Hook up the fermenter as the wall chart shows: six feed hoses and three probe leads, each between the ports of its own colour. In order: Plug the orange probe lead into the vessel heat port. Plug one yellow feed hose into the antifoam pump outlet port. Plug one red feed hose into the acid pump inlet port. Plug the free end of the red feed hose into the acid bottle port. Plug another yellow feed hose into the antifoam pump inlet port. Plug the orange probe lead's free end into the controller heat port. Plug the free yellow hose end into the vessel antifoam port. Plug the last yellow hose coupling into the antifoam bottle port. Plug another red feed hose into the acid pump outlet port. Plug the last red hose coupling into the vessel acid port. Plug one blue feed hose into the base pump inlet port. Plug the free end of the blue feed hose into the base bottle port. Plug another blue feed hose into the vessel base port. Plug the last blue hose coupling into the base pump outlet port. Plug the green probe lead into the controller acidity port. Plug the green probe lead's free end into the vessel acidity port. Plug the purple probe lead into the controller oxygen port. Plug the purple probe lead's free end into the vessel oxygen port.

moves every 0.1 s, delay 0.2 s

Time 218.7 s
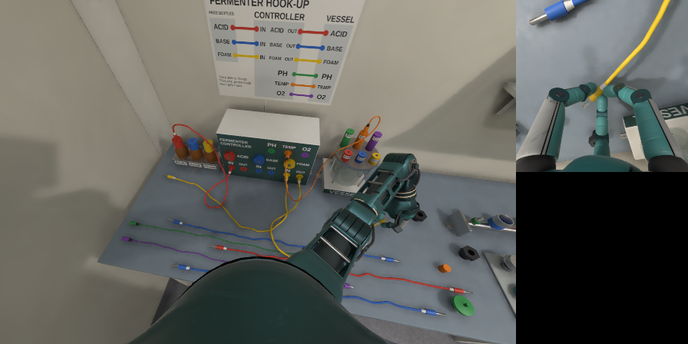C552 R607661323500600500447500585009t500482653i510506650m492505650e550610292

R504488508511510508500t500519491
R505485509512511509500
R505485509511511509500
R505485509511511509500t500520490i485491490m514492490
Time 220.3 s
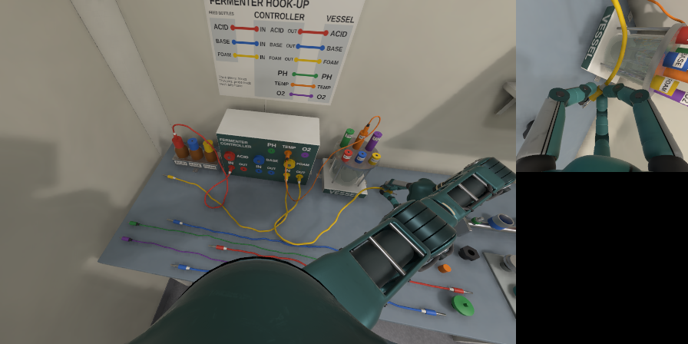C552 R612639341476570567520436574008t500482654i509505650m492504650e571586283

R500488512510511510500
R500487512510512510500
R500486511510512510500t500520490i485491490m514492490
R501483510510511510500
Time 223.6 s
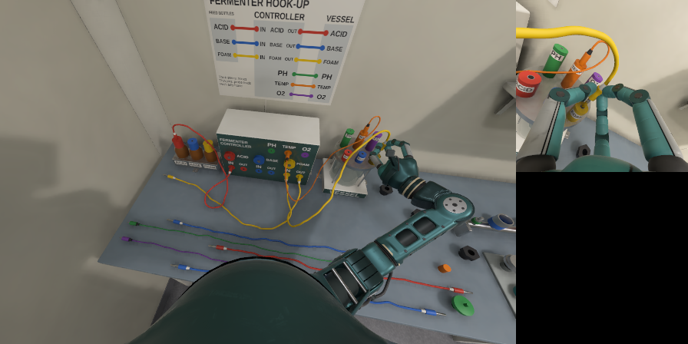C552 R602608360516508598597483485007t500481654i508505650m493504650e554621272

Ri489492493m512491491
R500500500i489492493m512491491
Ri489492493m512491491
R500501500t500522488i487491491m514490489
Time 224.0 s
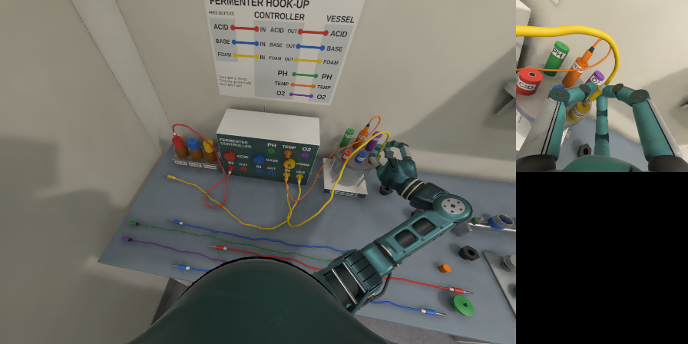C552 R601610360516509598598483485008t500481654i508505650m493504650e554622272

R500504500t500524487i486490490m515489488
R500507500i485490490m516488488
R500509500i485490490m516488488
R500511501t500527485i482488487m518487485
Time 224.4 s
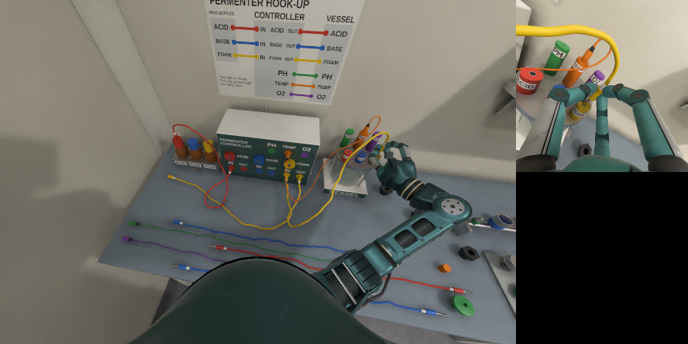C552 R601610360516508598597483485007t500482654i508505650m493504650e553622272

R500510501t500529483i480486484m521485482
Rt500531481i477485482m523484479
Ri477485482m523484479
Ri478485482m523484479
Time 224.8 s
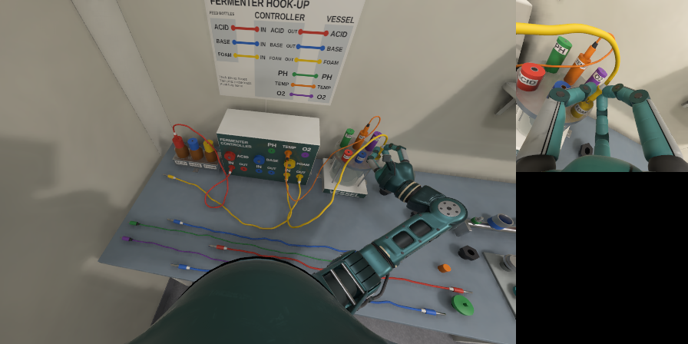C552 R602612361516508598597483485007t500482654i508505650m493504650e553623272

Ri478485482m523484479
R500506501t500538474i471481473m530480469
R500511501t500539472i469480470m532479466
R500516501i469480470m532479466
R500520500i469480470m532479466
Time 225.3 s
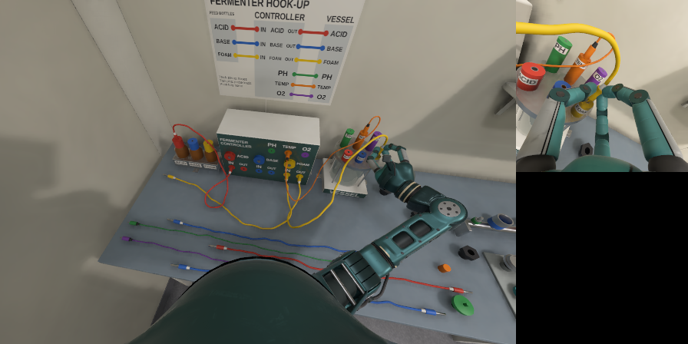C552 R602613360516508598597483485006t500482654i508504649m494504650e553623272

R501521501t500539473i467481467
R502515502
R502512503
R500512503
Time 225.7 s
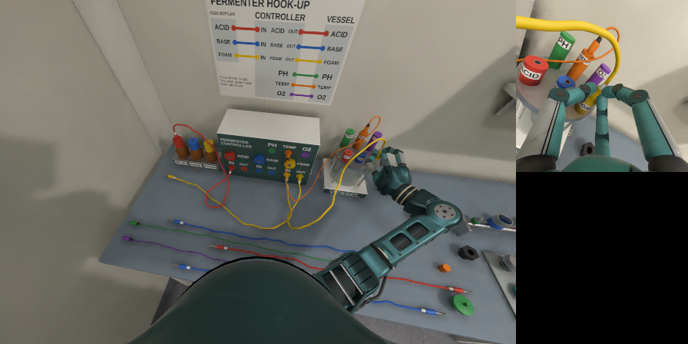C552 R602616361516507598597483485006t500482654i507504649m494504650e553623272

R499512503
hold
hold
hold
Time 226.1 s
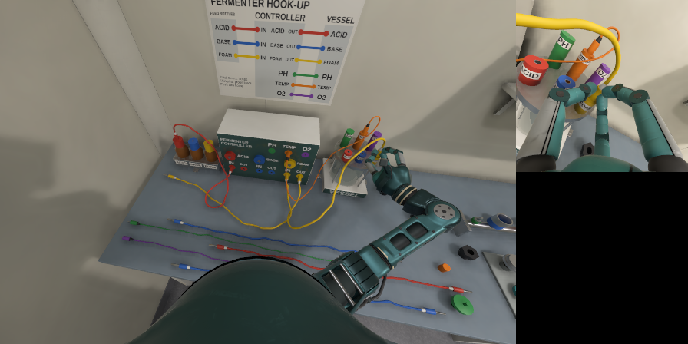C552 R602616361516506598597482485006t500482654i507504649m494503650e553623272

R500505502t500523487i479488484m520488483
R501499500t500502499i498499499m502499499
R501497500t500499500i501500500m499500500
R500496500t500499500i501501500m498501500
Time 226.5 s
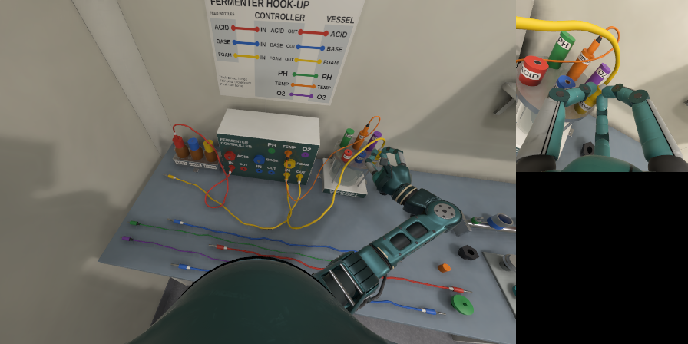C552 R602615361516508598597483485007t500481654i508504649m494504650e553623272

R499494498t500499500i502501500m498501500
R499493496t500499499i502501500m498501500
R498494491t500495499i508505501m490506501
R498494486t500497499i509505502m490506502
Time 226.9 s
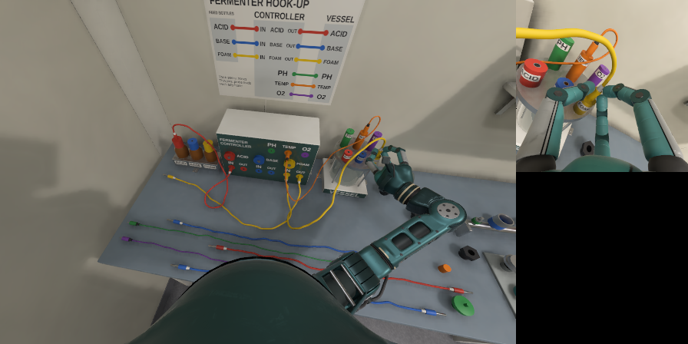C552 R601614359516509598598483485011t500478654i509505650m492505650e552623271

R498492484t500499499i508505502m491505502
R497491485i505503502
R498495492m497502501
Rt500501500
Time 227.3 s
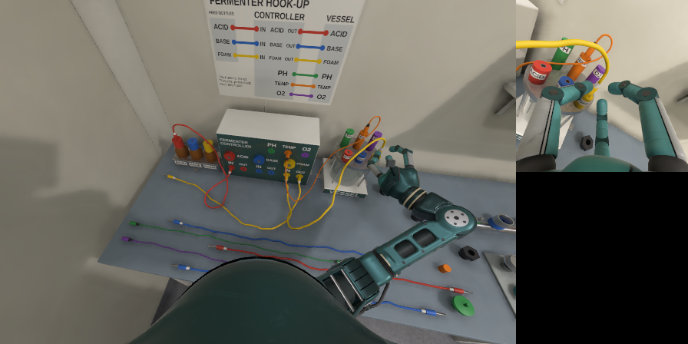C552 R601611354516509598597483485026t500475653i517510651m483510652e552625268

R500500500
hold
R499499498
R492496489498500501500
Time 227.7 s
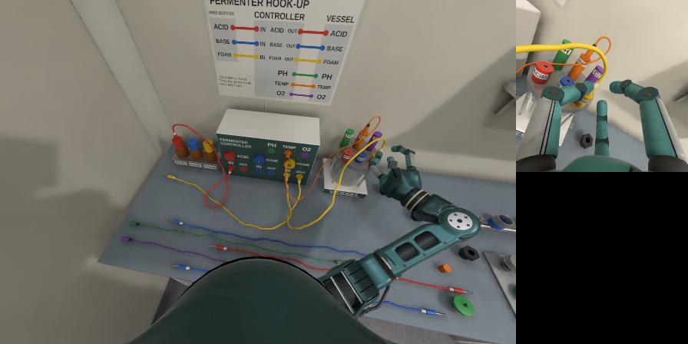C552 R600610352516509598598483485029t500477653i520511652m480512652e552625267

R484493479497500502500
R473491472495499502500
R464491470493499502500
R457494474491499503500
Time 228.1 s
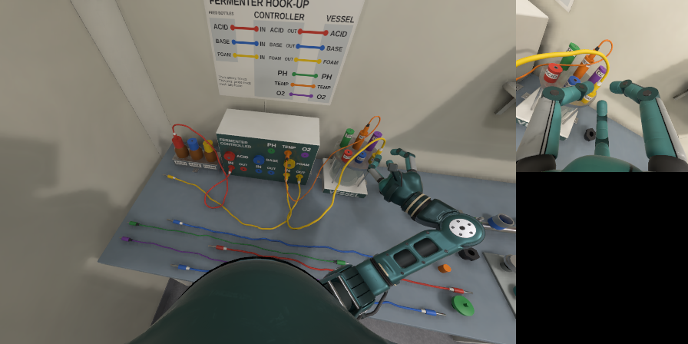C552 R595608346516512598598485486029t500477653i520511652m480512652e550628265

R453497480491499504500
R450501487490499504500
R448504494490498504500
R447505501490498504500
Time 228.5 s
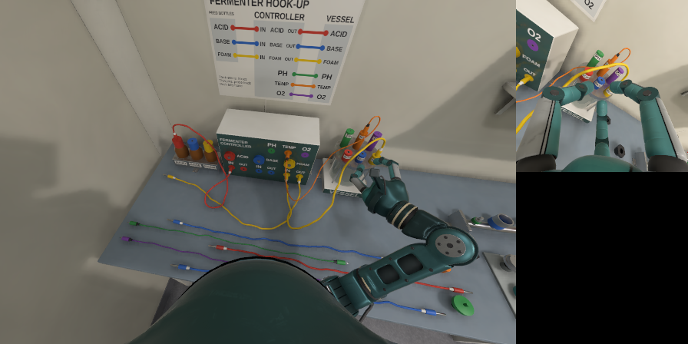C552 R576606335515526595598488488029t500477653i520511652m480512652e542634261

R448507505490498504500
R449509508490498505500
R449510511490498505500
R449511513490498505500
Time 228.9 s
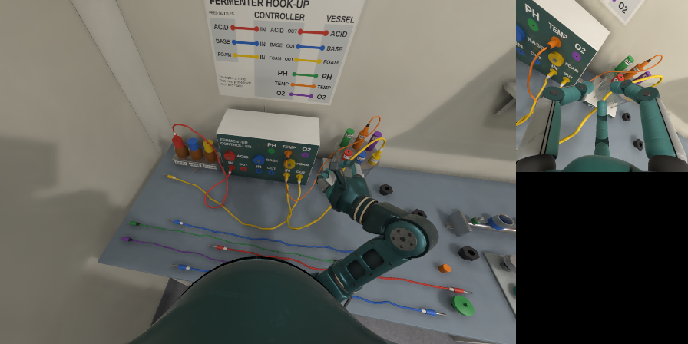C552 R556608335512540591599491491029t500477653i520511652m480512652e534638263

R450511514490498505500
R451512515490498504500
R452512515489498504500
R452513515489499504500
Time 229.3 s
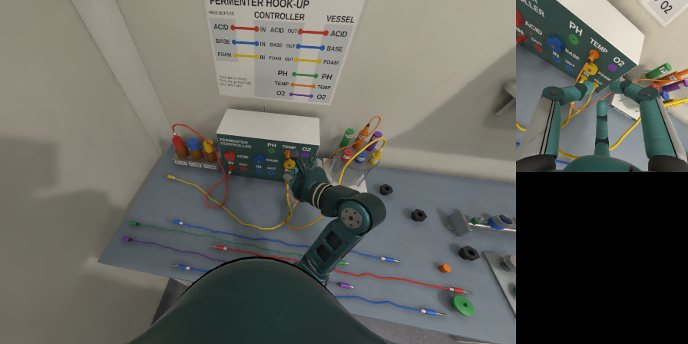C552 R531614341506556583600498494029t500477653i520511652m480512652e525640269

R452513515489499504500
R451514514489499503500
R451514513489499503500
R451514512489499503500
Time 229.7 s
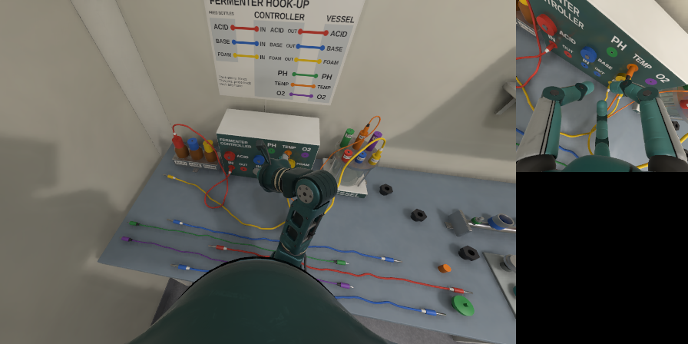C552 R509621347502569572600502495029t500477653i520511652m480512652e515640276

R451513512488499502500
R451513511488500501500
R450513510488500501500
R449513509489500501500
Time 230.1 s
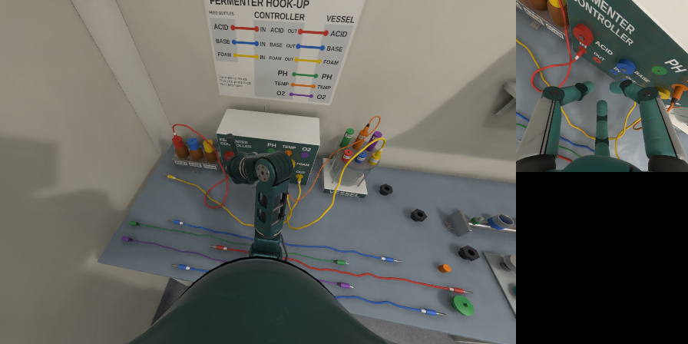C552 R487627353499581558600504495029t500477653i520511652m480512652e504638283

R449513509489500501500
R450512509489500501500
R450512510489500501500
R450513511489501501500
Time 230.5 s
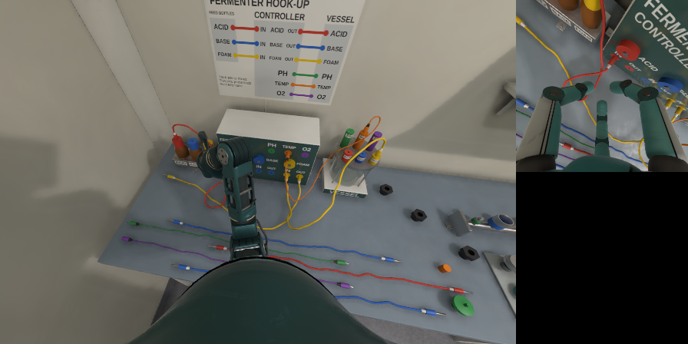C552 R465633356499591542600504494029t500477653i520511652m480512652e492634289

R451513512489501502500
R451514513489500502500
R452515514490500502500
R454517516490501503500
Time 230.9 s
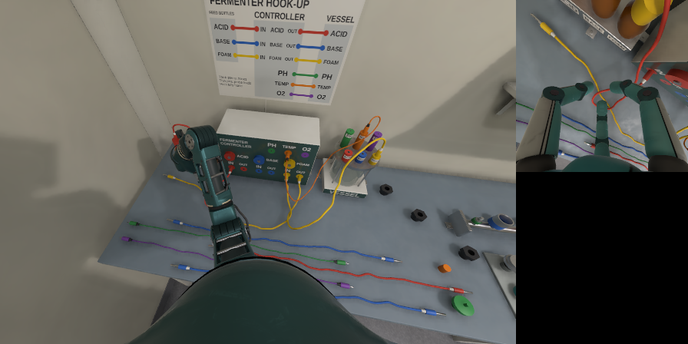C552 R445639360499596527600504492029t500477653i520511652m480512652e480627296

R458519518490502503500
R464521517491502503500
R470522516493501503500
R479520513495502502500
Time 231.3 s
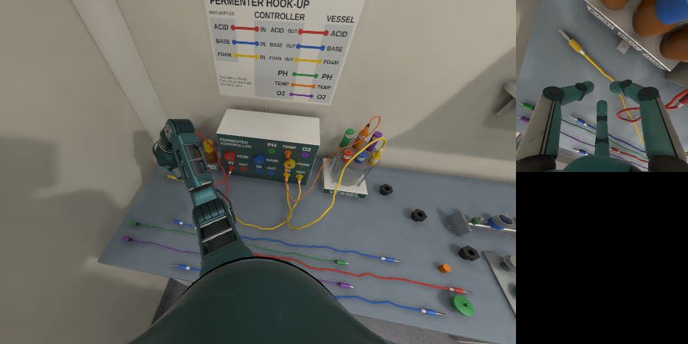C552 R423648367497600509599504489029t500477653i520511652m480512652e470616303

R488516509497502502500
R495509505
R500503502500500501500
R501500501
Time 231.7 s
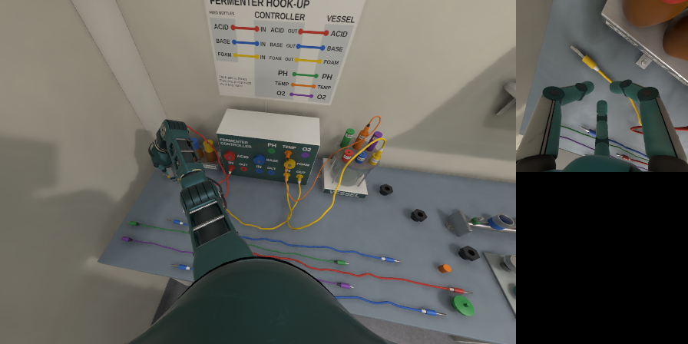C552 R414655371495600501599505486030t500477653i520511652m480512652e465605309

hold
hold
R500509500
R499517500
R499521500
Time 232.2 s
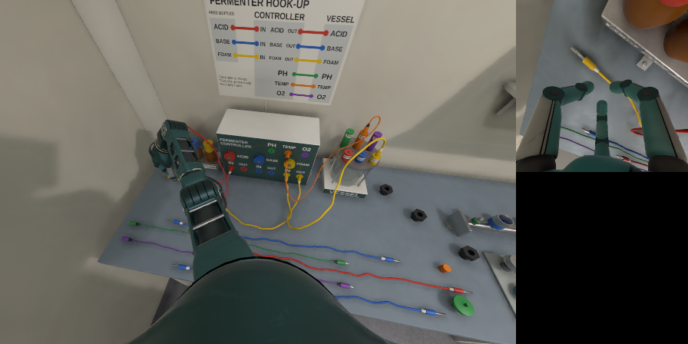C552 R414656371494600501599506486030t500477653i520511652m480512652e465604310

R499520500500501500500
R499517500
R499513500500500500500
R500510500
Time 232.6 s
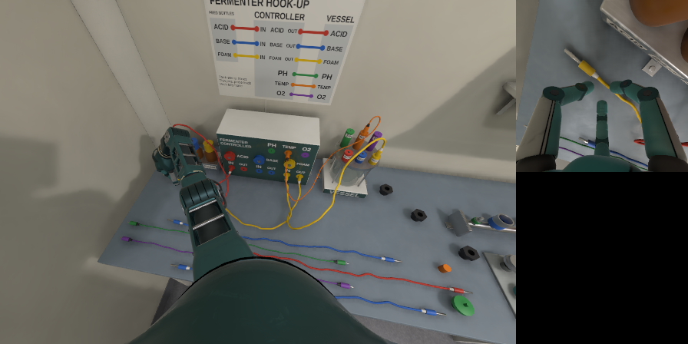C552 R414664371495600501599505486030t500477653i520511652m480512652e465604310

R500508500
hold
Ri501501501
R500505500
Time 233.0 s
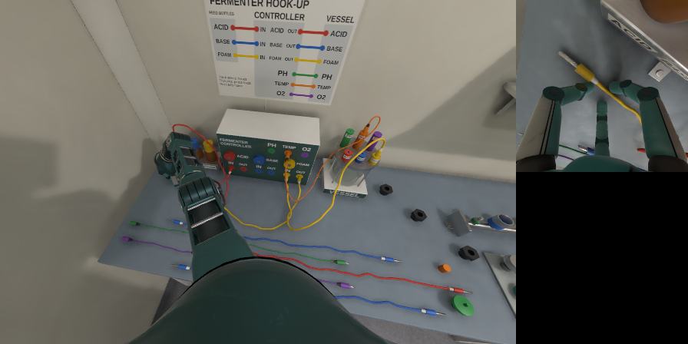C552 R413668372495600501599506486029t500477653i519511652m480512652e464602311

Rt500505500i497498501m503498501
hold
Rt500505500i496498500m504498500
Rt500505500i495497500m505497500
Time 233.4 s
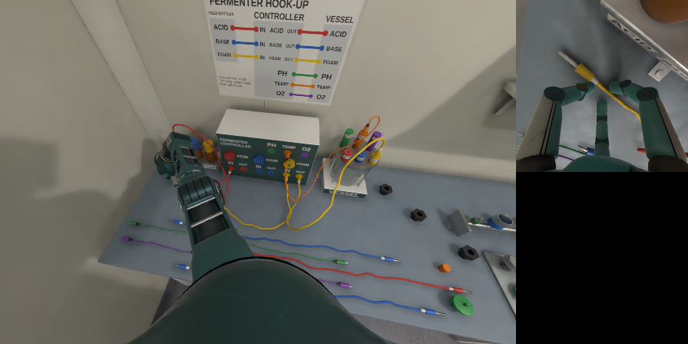C552 R413668372495600501599505486026t500479653i518511653m481511652e464602311

Rt500505500i495497500
Rt500505500m504498500
Rt500505500i496498500m504498500
Rt500506499i496498500m504498500
